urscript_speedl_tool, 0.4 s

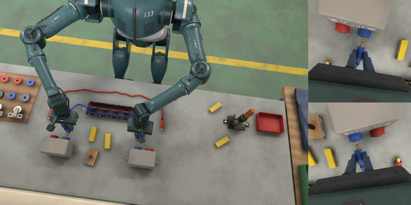R -361 1048 283, -4 97 -26, -99 -1 12, 20. L -20 1047 243, -4 97 -25, -99 0 14, 20. Base. Camera 1919, 4 93 37, 100 -5 0

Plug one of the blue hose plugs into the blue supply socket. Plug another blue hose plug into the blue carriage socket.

speedl(in_tool([0.023, 0.001, 0.009, 0.00, -0.02, -0.01]), a=5) # right
rq_move(254) # right
speedl(in_tool([0.030, -0.002, 0.011, 0.00, 0.00, 0.00]), a=5) # left
rq_move(254) # left
set_base([0.000, 0.000, 0.000])
